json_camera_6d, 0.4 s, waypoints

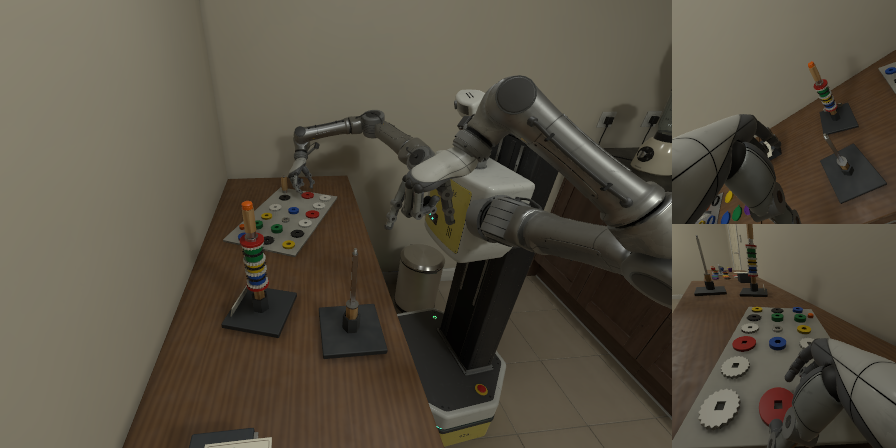R -134 -156 1537, 39 90 21, -61 42 -67, 36, tips 14 15 126, 16 87 128, 7 47 80, -10 44 71. L 160 -7 644, -1 85 52, 97 -11 21, 73, tips 9 10 133, 17 -112 134, 7 -47 80, -10 -43 71. Base. Camera 710, 2 -85 -52
{"right": {"position": [-0.134, -0.156, 1.537], "rotation": [0.692, -0.138, -0.709, -0.607, 0.420, -0.674], "gripper": 0.036, "thumb": [0.014, 0.015, 0.126], "index": [0.016, 0.087, 0.128], "middle": [0.007, 0.047, 0.080], "ring": [-0.010, 0.044, 0.071]}, "left": {"position": [0.160, -0.007, 0.644], "rotation": [-0.233, -0.508, 0.829, 0.972, -0.109, 0.207], "gripper": 0.073, "thumb": [0.009, 0.010, 0.133], "index": [0.017, -0.112, 0.134], "middle": [0.007, -0.047, 0.080], "ring": [-0.010, -0.043, 0.071]}, "base": [0.000, 0.000, 0.000]}

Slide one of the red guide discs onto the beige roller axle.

{"right": {"position": [-0.127, -0.137, 1.540], "rotation": [0.692, -0.138, -0.709, -0.607, 0.420, -0.674], "gripper": 0.036, "thumb": [0.014, 0.015, 0.126], "index": [0.016, 0.087, 0.128], "middle": [0.007, 0.048, 0.080], "ring": [-0.010, 0.043, 0.072]}, "left": {"position": [0.160, -0.007, 0.644], "rotation": [-0.233, -0.509, 0.828, 0.972, -0.108, 0.207], "gripper": 0.074, "thumb": [0.009, 0.010, 0.133], "index": [0.016, -0.113, 0.135], "middle": [0.007, -0.047, 0.080], "ring": [-0.010, -0.043, 0.071]}, "base": [0.000, 0.000, 0.000]}
